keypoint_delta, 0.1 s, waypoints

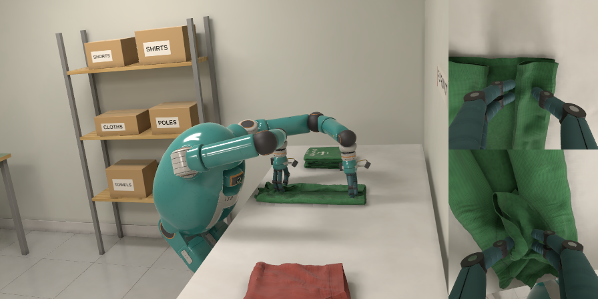R 177 767 2010, 0 100 0, -55 0 -83, 27, tips 0 -22 145, 12 21 147, -12 21 147. L 454 779 1882, 3 99 -12, -30 -11 -95, 26, tips 0 22 145, 12 -21 147, -12 -21 146. Base. Camera 809, -3 27 96, 99 11 0

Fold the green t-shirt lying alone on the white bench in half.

R504500505501499504506502511t500500500i500500500m500500500 L498501495510507526512494535t500500500i500499500m500500500 B500500500
